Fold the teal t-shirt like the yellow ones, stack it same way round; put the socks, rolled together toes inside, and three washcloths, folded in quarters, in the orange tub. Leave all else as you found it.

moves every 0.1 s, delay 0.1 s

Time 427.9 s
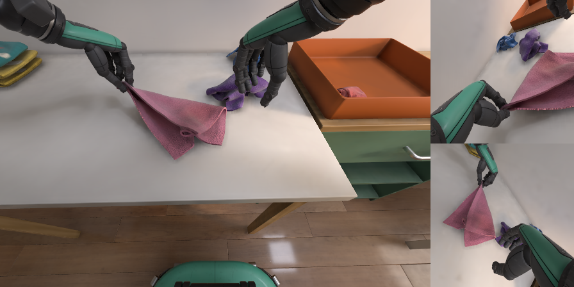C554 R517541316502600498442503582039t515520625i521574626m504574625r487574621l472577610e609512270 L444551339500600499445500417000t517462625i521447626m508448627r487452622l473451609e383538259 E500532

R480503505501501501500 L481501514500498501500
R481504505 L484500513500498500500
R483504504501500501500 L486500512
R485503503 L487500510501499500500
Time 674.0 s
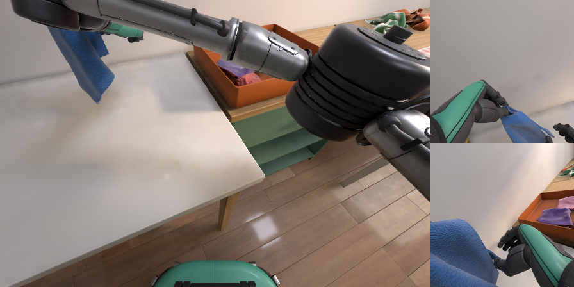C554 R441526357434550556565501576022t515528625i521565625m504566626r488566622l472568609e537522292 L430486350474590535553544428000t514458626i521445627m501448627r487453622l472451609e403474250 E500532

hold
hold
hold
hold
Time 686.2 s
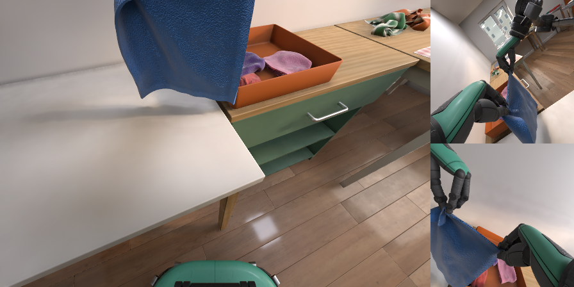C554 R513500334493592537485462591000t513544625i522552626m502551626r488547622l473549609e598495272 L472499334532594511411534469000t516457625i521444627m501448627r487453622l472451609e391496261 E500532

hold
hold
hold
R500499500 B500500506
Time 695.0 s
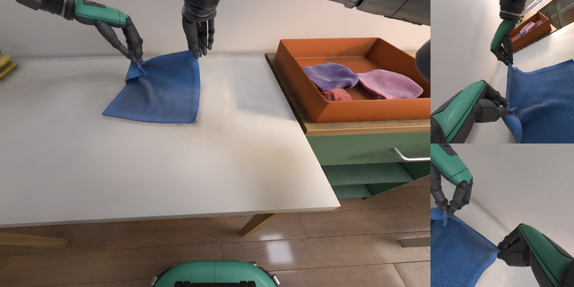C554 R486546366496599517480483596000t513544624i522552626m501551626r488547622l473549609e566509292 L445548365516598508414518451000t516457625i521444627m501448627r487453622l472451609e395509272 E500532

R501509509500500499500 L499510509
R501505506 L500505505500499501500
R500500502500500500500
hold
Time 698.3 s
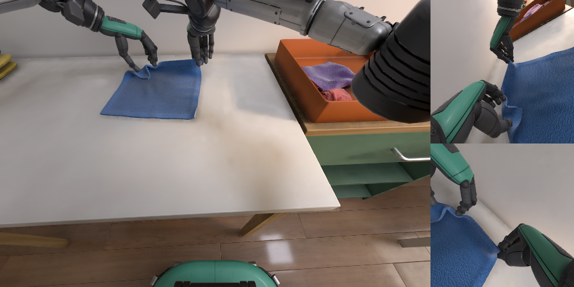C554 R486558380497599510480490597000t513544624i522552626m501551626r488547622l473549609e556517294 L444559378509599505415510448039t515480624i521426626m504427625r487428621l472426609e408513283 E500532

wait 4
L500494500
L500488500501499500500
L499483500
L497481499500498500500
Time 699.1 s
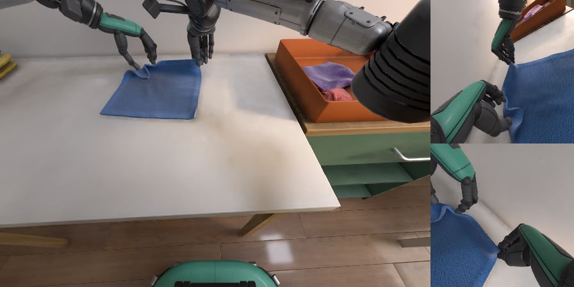C554 R485558380497599510480490597000t513544624i522552626m501551626r488547622l473549609e556517294 L445557379509599505415511448036t515479624i521427625m504427626r487428621l472425609e408512283 E500532

L494478499500496500500
L491479499500494500500
L488480499500492500500
L486483499500491500500
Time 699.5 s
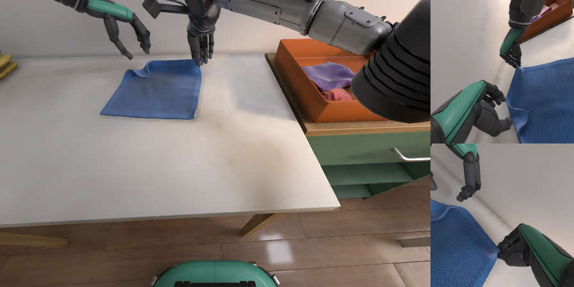C554 R485558380497599510480490597000t513544624i522552626m501551626r488547622l473549609e556517294 L442548378509599507419511443036t515479624i521427625m504427626r487428621l472425609e407508281 E500532

L484487499499491501500
L483490499499491501500
L484492499499491501500
L486495499500493500500
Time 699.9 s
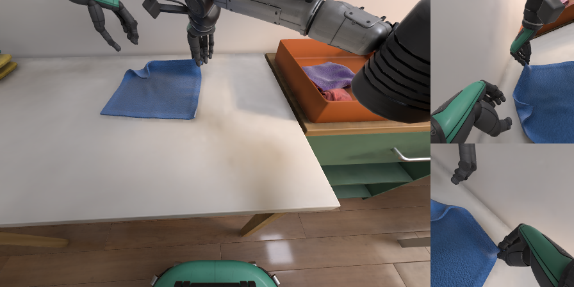C554 R485558380497599510480490597000t513544624i522552626m501551626r488547622l473549609e556517294 L436543378507600507426510433036t515479624i521427625m504427626r487428621l472425609e404505278 E500532

L492497499500496500500
hold
hold
hold
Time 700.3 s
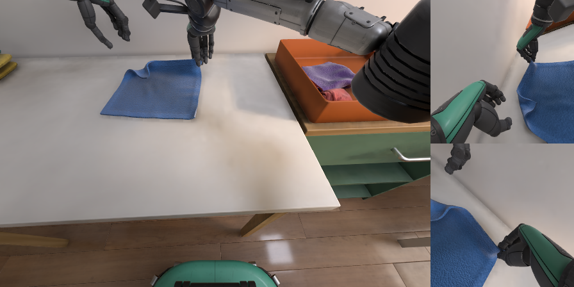C554 R485558380497599510480490597000t513544624i522552626m501551626r488547622l473549609e556517294 L431541378506600507432509427036t515479624i521427625m504427626r487428621l472425609e402504276 E500532

hold
hold
L504500497
L508501494
L510502492500501500500
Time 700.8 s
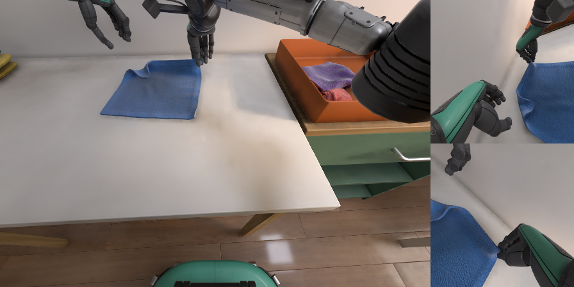C554 R485558380497599510480490597000t513544624i522552626m501551626r488547622l473549609e556517294 L432541377506600507432509427036t515479624i521427625m504427626r487428621l472425609e402504276 E500532

L511502492
L512502492
L513503492500501500500
L513504492
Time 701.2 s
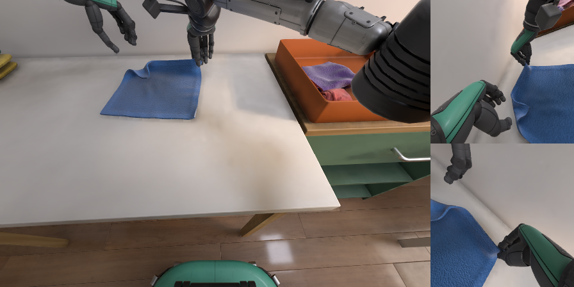C554 R485558380497599510480490597000t513544624i522552626m501551626r488547622l473549609e556517294 L436542374506600507432509427036t515479624i521427625m504427626r487428621l472425609e399503274 E500532

L514505491
L514506491
L514507491499501500500
L515508491
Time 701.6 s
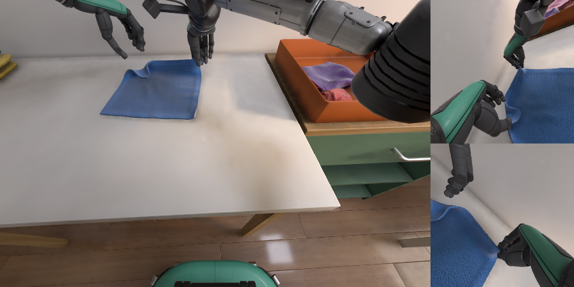C554 R485558380497599510480490597000t513544624i522552626m501551626r488547622l473549609e556517294 L443545371506600507431509428036t515479624i521427625m504427626r487428621l472425609e398502272 E500532

L516509491
L517510491
L518512491
L516514492
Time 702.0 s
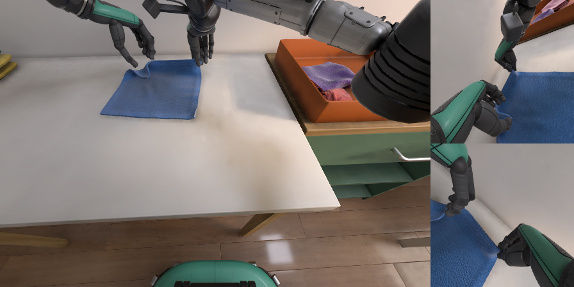C554 R485558380497599510480490597000t513544624i522552626m501551626r488547622l473549609e556517294 L449549367506600506431508428036t515479624i521427625m504427626r487428621l472425609e397501271 E500532

L513516494
L507519498
L502521501
L497517504
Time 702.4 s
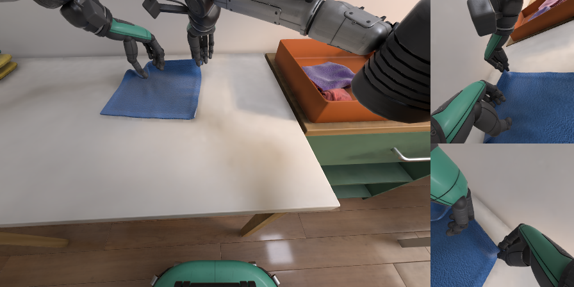C554 R485558380497599510480490597000t513544624i522552626m501551626r488547622l473549609e556517294 L454557365506600506431508428036t515479624i521427625m504427626r487428621l472425609e397502271 E500532

L494511508
L489505511
L485501512500499500500
L481500514
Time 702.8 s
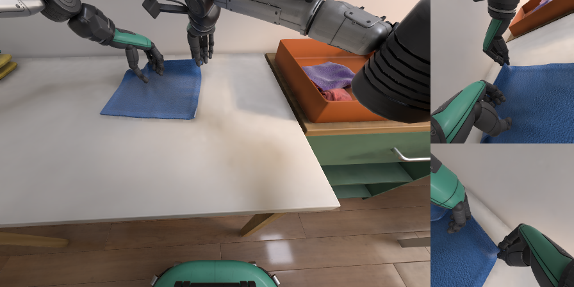C554 R485558380497599510480490597000t513544624i522552626m501551626r488547622l473549609e556517294 L451562369506600506431508428036t515479624i521427625m504427626r487428621l472425609e398505273 E500532

L479500515501499500500
L480499515501498500500
L481500513500497501500
L482499513500496500500
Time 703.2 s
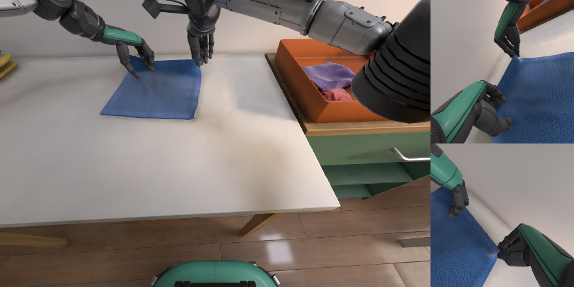C554 R485558380497599510480490597000t513544624i522552626m501551626r488547622l473549609e556517294 L443562375506600506432509427036t515479624i521427625m504427626r487428621l472425609e399508276 E500532

L483499513500495500500
L483499512500495500500
L485499511500496501500
L487498510501496501500
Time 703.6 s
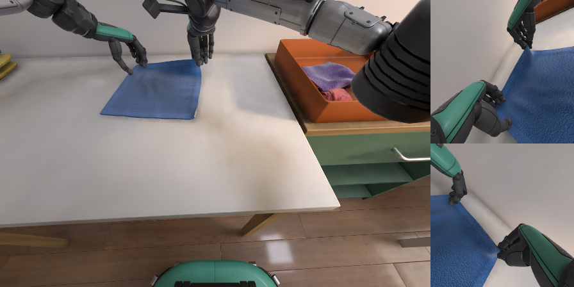C554 R485558380497599510480490597000t513544624i522552626m501551626r488547622l473549609e556517294 L435562381506600506437508422036t515479624i521427625m504427626r487428621l472425609e401510278 E500532

L489497509501495500500
L490496508500494500500
L492493507499494501500
L494490505499494501500
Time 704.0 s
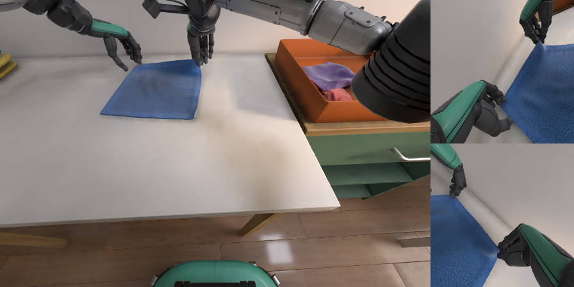C554 R485558380497599510480490597000t513544624i522552626m501551626r488547622l473549609e556517294 L430560385505600507443508418036t515479624i521427625m504427626r487428621l472425609e403511280 E500532

L495487504500493500500
L496486504500494500500
L497487503500495501500
L498493501
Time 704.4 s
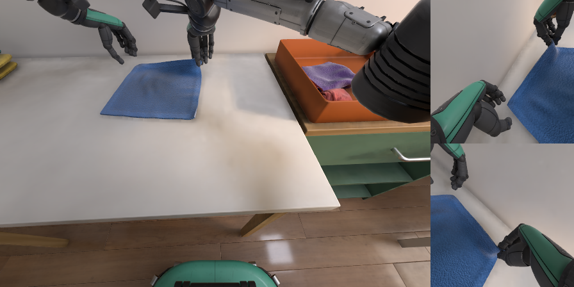C554 R485558380497599510480489597000t513544624i522552626m501551626r488547622l473549609e556517294 L428555387504600506451507413036t515479624i521427625m504427626r487428621l472425609e405508280 E500532

L500497500500499500500
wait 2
Lm500501500l500501500
L504501500500499500500t500499500r500501500l500502500
L508503501499497500500t500492499i500504499m500503499
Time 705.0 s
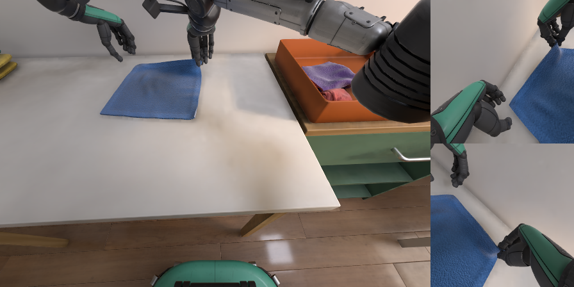C554 R485558380497599510480490597000t513544624i522552626m501551626r488547622l473549609e556517294 L428554387503600506453507412036t515479624i521427625m504427626r487428621l472425609e406507280 E500532

L510504502499495501500t500499500i501500500m500501500
L511506502499494501500t500493499i500503500m500503499
L511507501498494500500t500502501i500500501m500500501
L509509501498494500500t500498500i500501500m500501500
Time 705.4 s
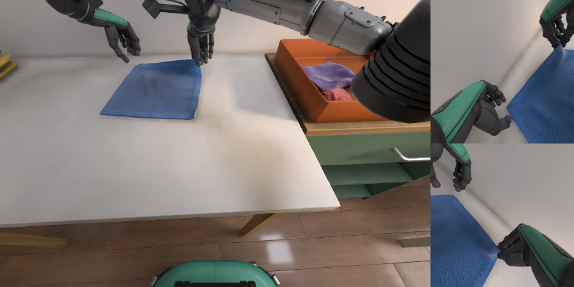C554 R485558380497599510480490597000t513544624i522552626m501551626r488547622l473549609e556517294 L432556388502600505459505409031t515475624i521429625m504429625r487429621l472427609e408506281 E500532

L506510501499495500500t500504501m500499500
L504511500500497500500t500502500
L503510500500498500500
L501508500500498501500
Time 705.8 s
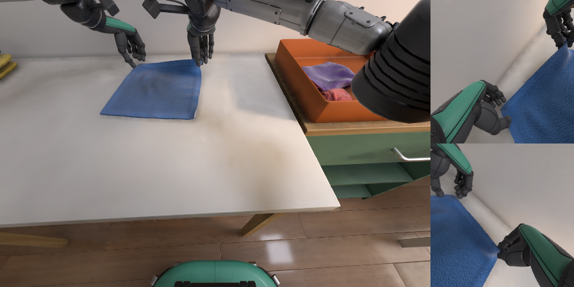C554 R485558380497599510480490597000t513544624i522552626m501551626r488547622l473549609e556517294 L435561388502600503465503406031t515476624i521430625m504430625r487429621l472427609e409506282 E500532

L501505500
hold
hold
hold
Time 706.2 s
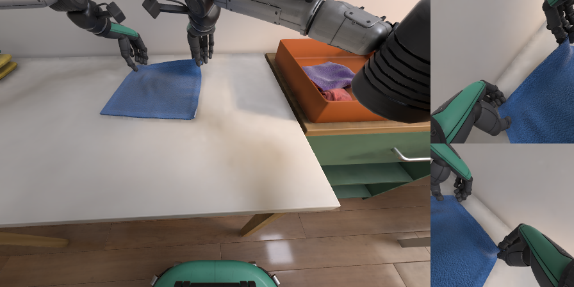C554 R485558380497599510480490597000t513544624i522552626m501551626r488547622l473549609e556517294 L435563388501600503467503406032t515476624i521430625m504429625r487429621l472427609e410506282 E500532

hold
L500501499
L500502499
L500503500
L500503500
L500504500
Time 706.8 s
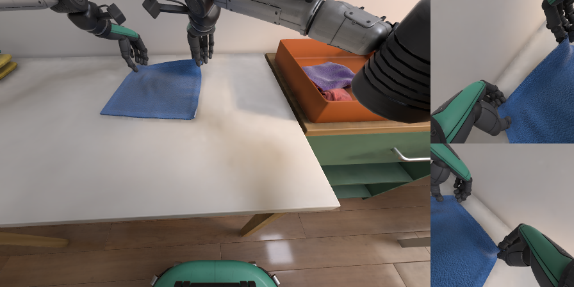C554 R485558380497599510480489597000t513544624i522552626m501551626r488547622l473549609e556517294 L435564388501600503467503406032t515476624i521430625m504429625r487429621l472427609e410506283 E500532

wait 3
L500504500
Lt500501501
hold
Lt501501501
hold
hold
L499505499t500494500i500504500m500504500r500505500l500505500
L499504498
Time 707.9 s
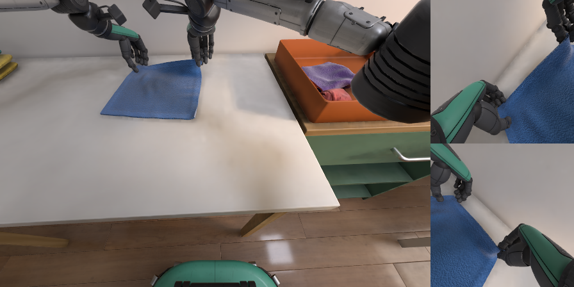C554 R485558380497599510480489597000t513544624i522552626m501551626r488547622l473549609e556517294 L435564388501600503467503406032t515477625i521430625m504429625r487429621l472427609e410507283 E500532

L499504497m500504500l500505500
L499504497t500494499i500504500m500504500r500505500l500505500
L498504497t501494499m500504500l500505500
L498504497t501495500i500504500m500504500r500505500l500505500
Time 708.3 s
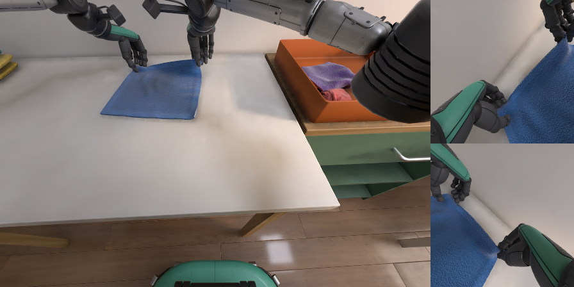C554 R485558380497599510480489597000t513544624i522552626m501551626r488547622l473549609e556517294 L435564387501600503467503406023t514472625i521434625m504434625r487434621l472433609e409506282 E500532

L498504497i500504500m500504500r500505500l501505500
L499504497t501497500i500504500m500504500r500505500l501504500
L499504497t500496500i500504500m500505500r500505500l500504500
Lt501496500i500504500m500505500r500505500l500504500
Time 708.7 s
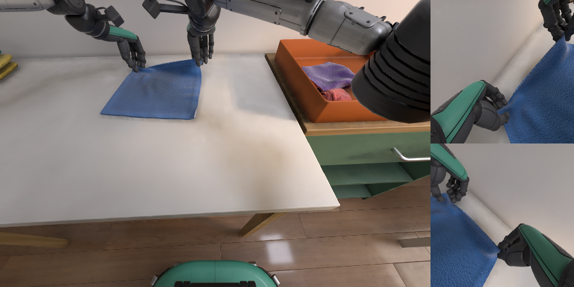C554 R485558380497599510480489597000t513544624i522552626m501551626r488547622l473549609e556517294 L435564386501600503467503406013t514467624i521439625m504438625r487440621l473439609e407505281 E500532

L499504499i500505500m500506500r500505500l500504500
Lt501496500i500505500m500505500r500505500l500504500
Lt501495500i500505500m500505500r500505500l500504500
L499505500i500505500m500506500r500505500l500504500
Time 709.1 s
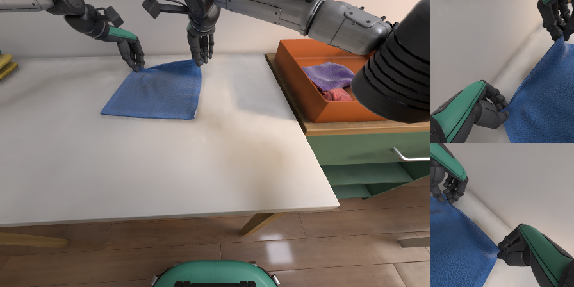C554 R485558380497599510480489597000t513544624i522552626m501551626r488547622l473549609e556517294 L434564386501600503467504406005t515464624i521444625m504444626r487446622l472444609e407505281 E500532

Lt500499499i500506499m500506499r500505500l500504500
L499505500t500499499i500507499m500507499l500505500
Li500507498m500502498
Lt500496499i499503499m500502499
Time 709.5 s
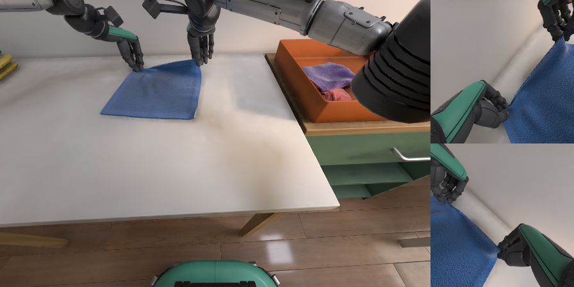C554 R485558380497599510480489597000t513544624i522552626m501551626r488547622l473549609e556517294 L434564386501600504467504406002t515465625i522448626m504447627r487452622l472449609e407505281 E500532

Lt502482495i499507497m500505497
Lt503470488i498514494m500509496
Lt505463482i498520491m501512494
Li497520490
